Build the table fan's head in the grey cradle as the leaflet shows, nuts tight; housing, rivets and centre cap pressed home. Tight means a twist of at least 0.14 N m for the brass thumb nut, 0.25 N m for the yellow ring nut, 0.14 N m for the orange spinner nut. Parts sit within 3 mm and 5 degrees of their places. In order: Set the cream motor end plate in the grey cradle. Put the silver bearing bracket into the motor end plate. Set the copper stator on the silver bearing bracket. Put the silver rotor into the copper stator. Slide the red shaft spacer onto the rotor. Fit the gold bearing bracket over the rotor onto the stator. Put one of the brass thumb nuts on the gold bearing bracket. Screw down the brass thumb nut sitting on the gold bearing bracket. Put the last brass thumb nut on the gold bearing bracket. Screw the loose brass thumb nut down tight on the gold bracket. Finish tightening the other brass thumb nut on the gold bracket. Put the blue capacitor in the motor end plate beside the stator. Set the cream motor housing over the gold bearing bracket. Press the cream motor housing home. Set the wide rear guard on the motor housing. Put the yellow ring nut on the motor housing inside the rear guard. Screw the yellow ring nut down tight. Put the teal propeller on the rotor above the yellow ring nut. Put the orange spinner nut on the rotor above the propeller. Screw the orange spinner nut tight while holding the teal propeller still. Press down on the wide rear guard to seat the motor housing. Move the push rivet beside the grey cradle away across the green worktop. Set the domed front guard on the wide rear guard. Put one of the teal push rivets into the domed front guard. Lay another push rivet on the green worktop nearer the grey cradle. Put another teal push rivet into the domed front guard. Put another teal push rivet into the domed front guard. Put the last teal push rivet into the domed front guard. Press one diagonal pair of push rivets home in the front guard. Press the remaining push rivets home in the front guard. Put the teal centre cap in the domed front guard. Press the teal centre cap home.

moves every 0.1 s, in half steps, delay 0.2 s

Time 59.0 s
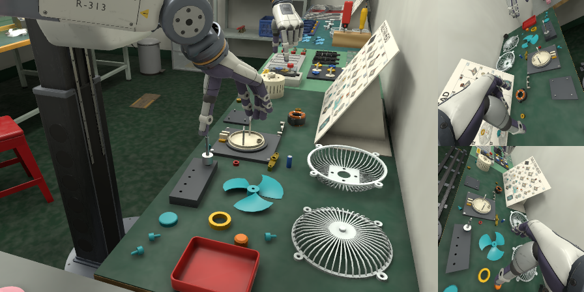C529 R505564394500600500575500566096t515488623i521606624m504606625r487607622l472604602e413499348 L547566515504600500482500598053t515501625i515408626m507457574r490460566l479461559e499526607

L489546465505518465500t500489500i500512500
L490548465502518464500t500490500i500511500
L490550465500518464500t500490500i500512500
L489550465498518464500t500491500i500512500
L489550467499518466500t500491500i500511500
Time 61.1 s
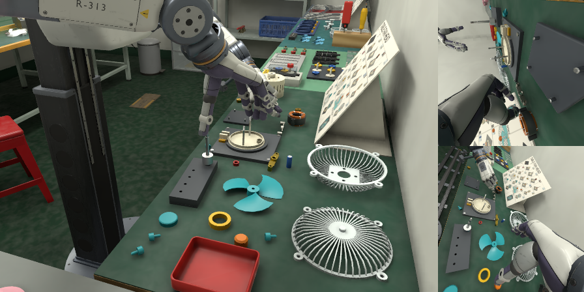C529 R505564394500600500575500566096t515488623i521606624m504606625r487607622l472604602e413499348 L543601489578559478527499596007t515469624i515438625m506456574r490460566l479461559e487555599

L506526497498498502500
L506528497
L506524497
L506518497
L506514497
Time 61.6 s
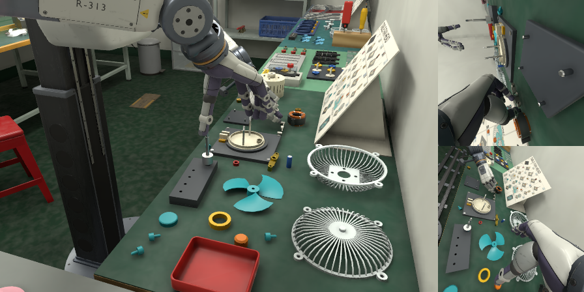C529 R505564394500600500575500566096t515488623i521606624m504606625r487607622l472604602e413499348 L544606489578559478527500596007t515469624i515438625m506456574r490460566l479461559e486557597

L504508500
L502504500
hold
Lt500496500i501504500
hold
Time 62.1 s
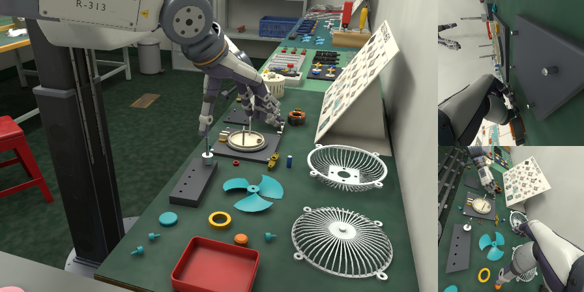C529 R505564394500600500575500566096t515488623i521606624m504606625r487607622l472604602e413499348 L545609489578559478527500596007t515469624i515438625m506456574r490460566l479461559e486559596

Lt500496500
Lt500496500i500504500
Lt500501500i500504500
Lt500499500i500501500
Lt501494498i501505498m500500498r500500498l500500499
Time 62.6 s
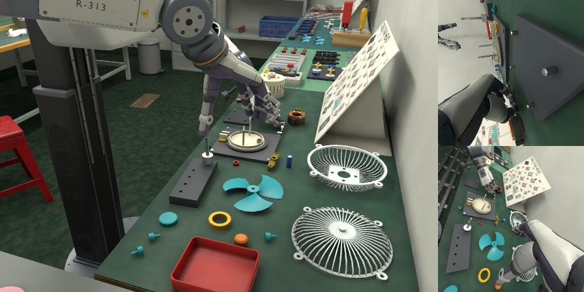C529 R505564394500600500575500566096t515488623i521606624m504606625r487607622l472604602e413499348 L545609489578559478527500596002t515466624i516442625m506456574r490460566l479461559e486559596

Lt501489497i501508497m501500497r500500497l501500497
hold
Lt501490497i501508497m500500497r500500497
Li502509497m500500497r500500497l501500498
Lm500500497l500500498
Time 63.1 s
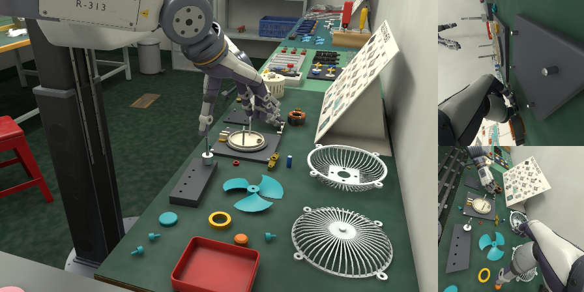C529 R505564394500600500575500566096t515488623i521606624m504606625r487607622l472604602e413499348 L545609489578559478527500596000t515465624i516443625m507456572r491460564l479461557e486559596

Lm500500497r500500497l500500498
Lm500500497r500500497l500500498
hold
Lm500500497r499499497l500499498
L500498500
L500492500
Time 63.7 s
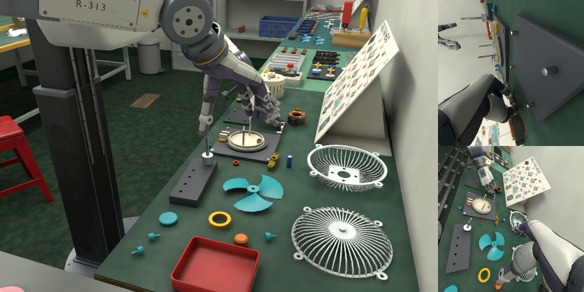C529 R505564394500600500575500566096t515488623i521606624m504606625r487607622l472604602e413499348 L545609489578559478527500596000t515464624i517443625m506456567r491460559l479461553e486559596

L500482500m500499498r500499499l500499499
L500474500
L500462504502500504500
L501454508503500510500m500500499r500498499l500499499
L504458518506500520500
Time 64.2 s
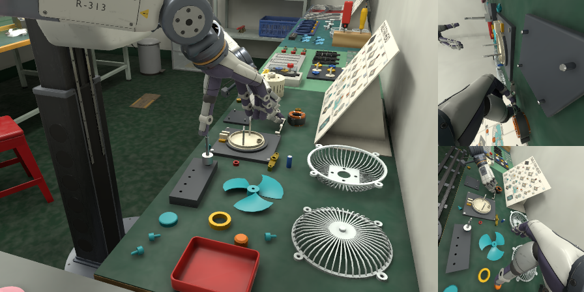C529 R505564394500600500575500566096t515488623i521606624m504606625r487607622l472604602e413499348 L545605489577559478527500596000t515464624i517444625m506455564r490459557l478459552e487557596

L505468528509500527500
L505480532511500533500t499501502i499499502m500501511r500502510l501503509
L502490522508500523500
Lt499499501i499501501
L498500500500500502500t500496500i500503500
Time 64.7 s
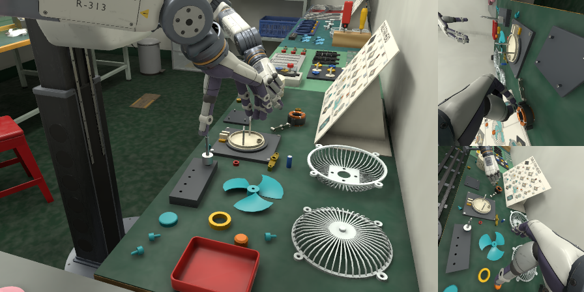C529 R505564394500600500575500566096t515488623i521606624m504606625r487607622l472604602e414499348 L545597494564575483526499596000t515460624i517447625m507456568r490459561l479460555e497543601

L500500500t501495499i501505499l500499500
Lt502491497i502510496m500500497r500500497l500500498
L500500500t501494498i501507498l501500497
Lm500500497l501500497
L500500498500502500500m500500497r500500497l501500497
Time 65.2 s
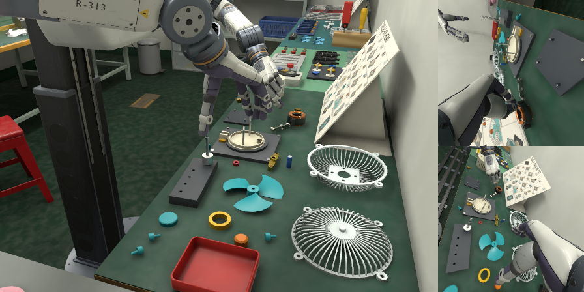C529 R505564394500600500575500566096t515488623i521606624m504606625r487607622l472604602e413499348 L545597495562576483527499596000t515459624i517449625m507456572r490460565l479461559e498541601

L498504496502512504500i501506498m500500497l500499498
L497506492505524506500t501495498i501505498r500499498
L499508488505532508500
L499510486505536508500t500497499i501500500m500500501r500500501l500500501
L499510486505536508500i500499500m500500503r500500502l500500502
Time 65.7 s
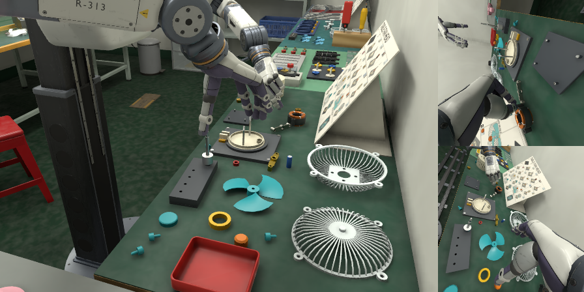C529 R504564394500600500575500566096t515488623i521606624m504606625r487607622l472604602e413499348 L544598494558578478537498593000t515461625i517450625m507456568r490459561l479460555e501538601

L499510486505538510500m500500504r500500503
L496508484505538510500l500500502
L496508484505538510500i500499500r500500502
L496510484505538510500m500500501
L498510484505536508500l500500501
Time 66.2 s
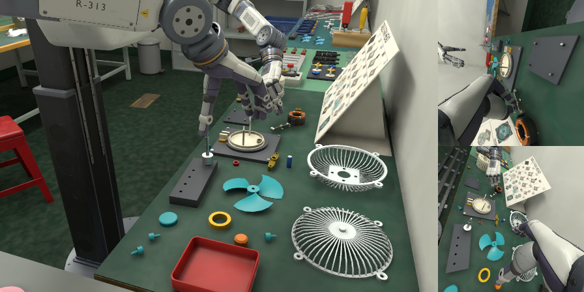C529 R505564394500600500575500566096t515488623i521606624m504606625r487607622l472604602e413499348 L543601489543583465565498576000t514462625i517450625m507456572r490459564l479460557e509535595

L500514484505528506500
L503520488502516504500
L505524489
L505524491t500496499i500498500m500500501
L507514491
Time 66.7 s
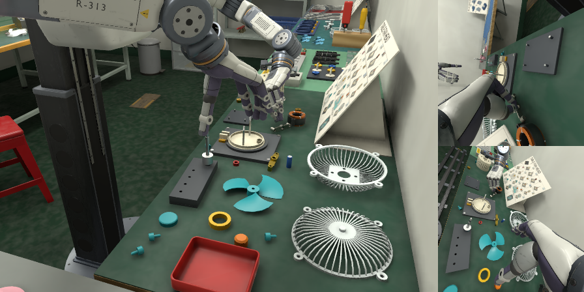C529 R505564394500600500575500566096t515488623i521606624m504606625r487607622l472604602e413499348 L543605486529586459581500559000t514462625i517450625m507456573r490459565l478460558e514539586

L507504493
L507496491t500497499
L505494491r500501501
L505494491
L505496493
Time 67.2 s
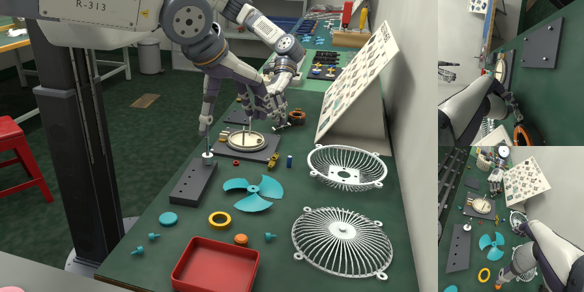C529 R505564394500600500575500566096t515488623i521606624m504606625r487607622l472604602e413499348 L544607483529586459581500559000t514461625i518450625m506456573r490459565l478460559e515542583

L507496493t500496499
L505492493
L502482496r500500499e508486499
L498472500
L498464502t500497499
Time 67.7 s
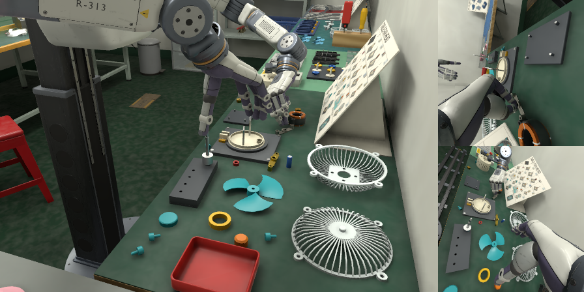C529 R505564394500600500575500566096t515488623i521606624m504606625r487607622l472604602e413499348 L546605482529586459581500559000t514461625i518450625m506456573r490460565l478460559e516541582

L500466502
L502476500
hold
hold
Lm500500499
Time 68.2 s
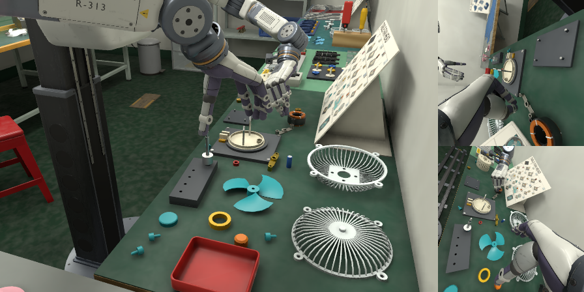C529 R505564394500600500575500566096t515488623i521606624m504606625r487607622l472604602e413499348 L546598482530586459581500559000t514462625i518450625m506456573r491460565l478460559e517537583

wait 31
Li500498500
hold
hold
hold
hold
hold
hold
hold
hold
hold
hold
hold
hold
hold
Lt500499499i500495501
Lt500510502i498481504
Lt500525503i498461503m500500501
Lt500544500i498450498r500500501
Lt501539497i499463496m500500502l500501501
Lt501529495i500479495
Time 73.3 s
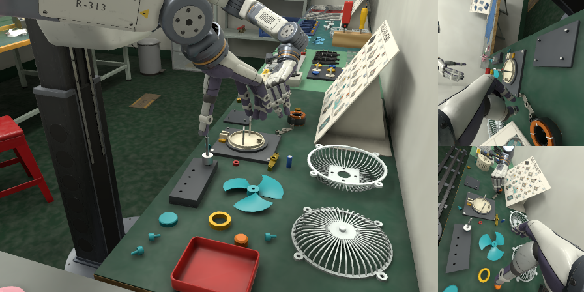C529 R505564394500600500575500566096t515488623i521606624m504606625r487607622l472604602e413499348 L546598482530586459581500559010t514470626i516434629m507456573r491460565l478460559e517538583

Li500488496
hold
hold
hold
L500500498502496502500t500485502i500510501
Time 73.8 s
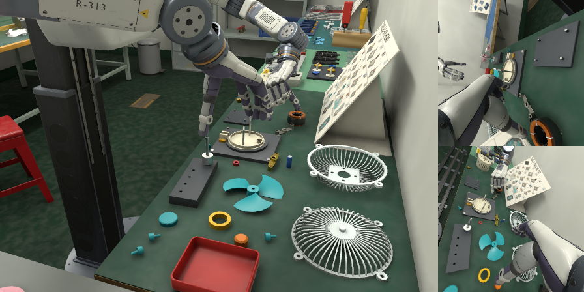C529 R505564394500600500575500566096t515488623i521606624m504606625r487607622l472604602e413499348 L546598482530586459581500559070t515513623i515398625m507456575r491460566l478461559e517538583

L500500498504490504500t500482499i500512500
L500502496509482507500t500484498
L502502496511474509500t500489491i500509491
L503502494511468511500t500488484i500512482
L503502494511466511500t501490486i501511484
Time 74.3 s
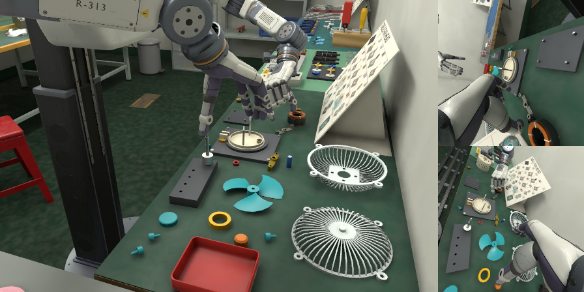C529 R505564394500600500575500566096t515488623i521606624m504606625r487607622l472604602e413499348 L546598481530589466575500566047t515495622i516410625m507456575r491460566l478461559e517537583

L501504494511464513500t501489490i501509490
L503502494509464513500t501490497i501510498
L503502494510466515500t500497499i500502499e509490493
L503502494510466515500t500497499i500503499m500500498r499499499l501499499
L506504495508466515500i500503500m499500500r500500501l501500500
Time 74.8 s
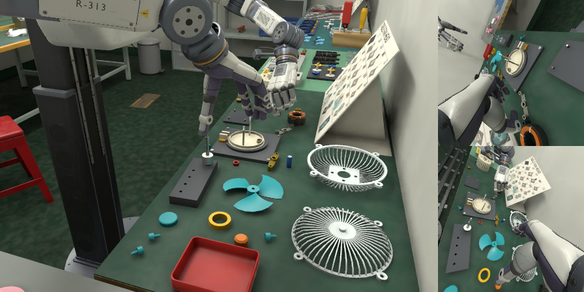C529 R505564394500600500575500566096t515488623i521606624m504606625r487607622l472604602e413499348 L546599481527595483552500586021t517478607i517428608m507456575r491460566l478461559e519536582

L506504495506466516500t500499500r500500501
L504504496506466518500t500497500m500500501r500500501
L504504496506464518500t500499500i500502499
L506504495504464516500t501497500i500501500
L506504495502466516500t501500500i500503499
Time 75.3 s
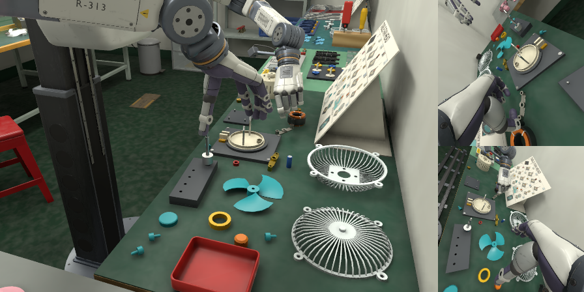C529 R505564394500600500575500566096t515488623i521606624m504606625r487607622l472604602e413499348 L547600480516599496524500597017t516476606i517431608m506456574r490460566l479461560e521535579

L504504498502468516500t500499500i500500501
L504504498502470516500i500499500e502498498
L504502498501476512500i500499500
L504500498499484508500
hold
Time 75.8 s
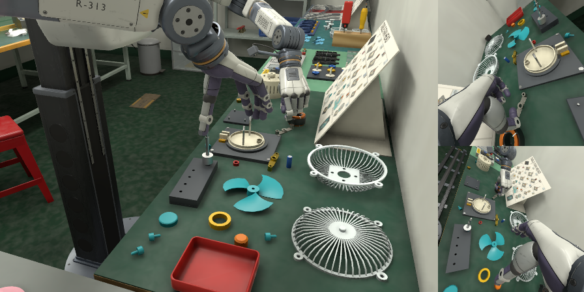C529 R505564394500600500575500566096t515488623i521606624m504606625r487607622l472604602e413499348 L548601479502600501495499600015t517474606i517432608m506456574r490460566l479461560e521535578

L500500500500498500500
hold
hold
L500508500
L500516500
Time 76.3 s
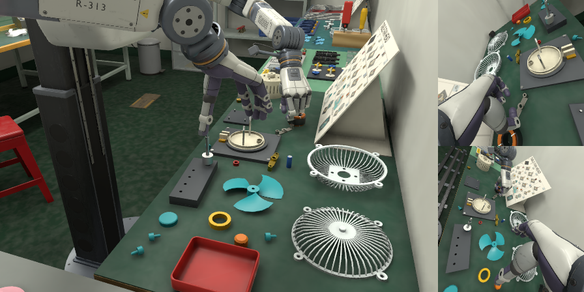C529 R505564394500600500575500566096t515488623i521606624m504606625r487607622l472604602e413499348 L548601479500600500490500600015t517474606i517432608m506456574r490460566l479461560e521535578

L500530500
L500538500
L500540500
L500536500
L502526502
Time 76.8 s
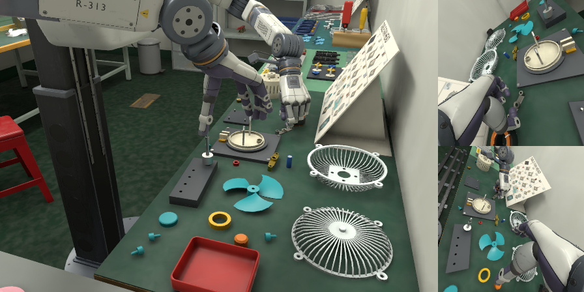C529 R505564394500600500575500566096t515488623i521606624m504606625r487607622l472604602e413499348 L548608479500600501490499600015t517474606i517432608m506456574r490460566l479461560e521538577

L500516500
L500508500
hold
hold
hold
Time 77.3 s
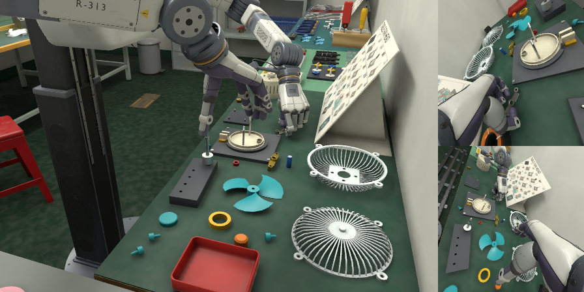C529 R505564394500600500575500566096t515488623i521606624m504606625r487607622l472604602e413499348 L548613479500600501490500600015t517474606i517432608m506456574r490460566l479461560e520540576

hold
L500500500
Lt501495500i501505500
L500502500
Li500505500
Li500505500
Lt500499500i500505500
Lt500503500i501505500
Lt500501500i500501499
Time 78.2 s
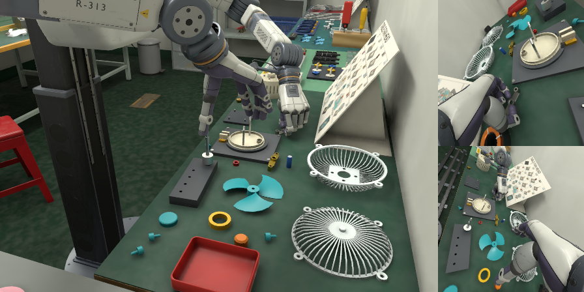C529 R505564394500600500575500566096t515488623i521606624m504606625r487607622l472604602e413499348 L548613479500600501490500600007t518469606i518438608m506456574r490460566l479461560e520540576

Lt500500499i500501498m500500498r500500498l500499498
L500502500t500497500i500502499m500500497r500500497l500500498
Li500502500m500500497r500500497l500500497
L500502500t500498500m500500497r500500497l500500498
Lm500500497l500499498
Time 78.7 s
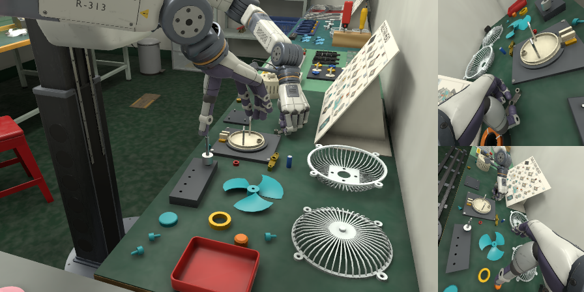C529 R505564394500600500575500566096t515488623i521606624m504606625r487607622l472604602e413499348 L548613479500600500490500600006t518470606i518441607m506456573r490460564l479461558e520540576

Lt500498499i501503499m500500497r500499498l500499498
Li501503498m500500497r500499498
Lt500497499i501504498m500500497r500499498l500499498
Lm500500497r500499497l500499498
Lm500500497l500499498
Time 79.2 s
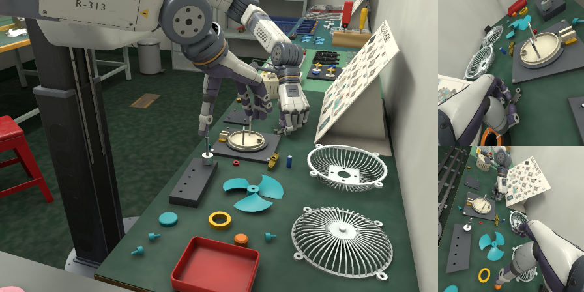C529 R504564394500600500575500566096t515488623i521606624m504606625r487607622l472604602e413499348 L548613479500600500490500600004t518468606i519441608m506456568r490459561l478460555e520540576

Li501505498r500499497l500499498
Lm500499498l500499498
hold
L500502498r499499499
L498498498
L496486496500498500500
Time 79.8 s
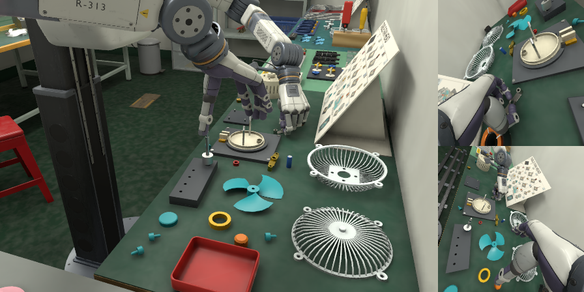C529 R504564394500600500575500566096t515488623i521606624m504606625r487607622l472604602e413499348 L548613479500600500490500600004t518467606i519441608m506455564r490458557l478458551e520540576

L493474495500496500500
L483456488498490500500
L468444477498482500500
L455436468500476500500
L448432461500472500500
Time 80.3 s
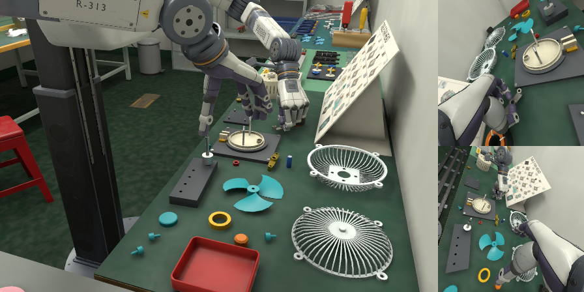C529 R505564394500600500575500566096t515488623i521606624m504606625r487607622l472604602e413499348 L546608478500600500487500599004t518467607i519441608m506455564r490457556l478458551e520539577

L443438455500468502500
L439450456500466502500
L437466454500466500500
L435480452500466500500
L441496456500468500500
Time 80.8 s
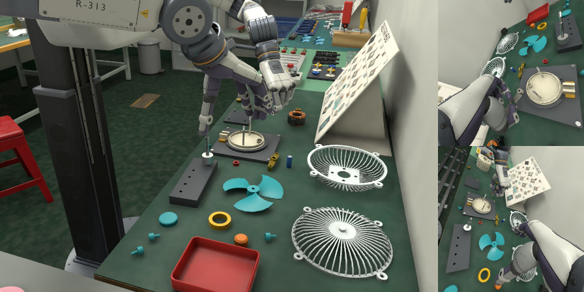C529 R505564394500600500575500566096t515488623i521606624m504606625r487607622l472604602e413499348 L533593468500600500463500593004t518467607i519441608m506455563r490457556l478458551e521541574

L450506463500472500500e498536442
L467510475500480500500
L481510486500490500500
hold
hold
